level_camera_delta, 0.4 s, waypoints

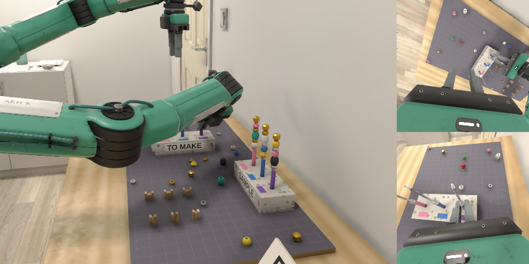R 11 365 1033, -29 71 65, 91 0 41, 9. L -74 164 1174, 0 100 -1, 48 -1 -88, 32. Base. Camera 450, 0 35 94, 100 0 0

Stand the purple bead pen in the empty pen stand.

R501502498500500500491 L500500500500500500500 B500500500
